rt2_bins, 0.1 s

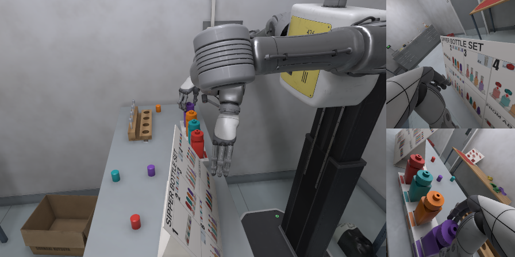R 433 -397 146, -1 -2 -100, 81 59 -2, 61, tips 12 13 134, 25 90 136, 7 89 135, -10 43 70. L 414 138 209, 0 0 -100, -35 -94 0, 104, tips 9 10 133, 25 -112 135, 6 -113 135, -11 -113 131. Base. Camera 594 745 696, -13 -85 -51, -99 15 1

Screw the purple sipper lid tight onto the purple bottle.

0 128 128 128 128 128 165 106 128 128 128 128 128 128 128 128 128 128 128 128 128 128 128 128 128 128 0 128 128 128 128 128 128 128 128 128 128 128 128 128 128 128
